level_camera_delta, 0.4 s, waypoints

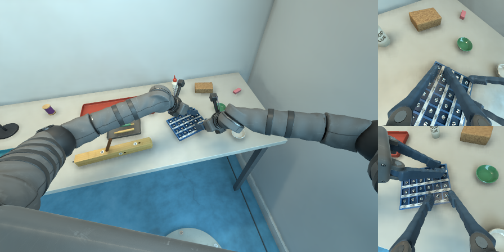R 63 591 483, -32 78 54, 86 0 52, 40. L 16 593 565, 49 74 46, 75 -9 -65, 18. Camera 621, 0 78 62, 100 0 0

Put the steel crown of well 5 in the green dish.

R501513498499500499501 L496501504500500501500
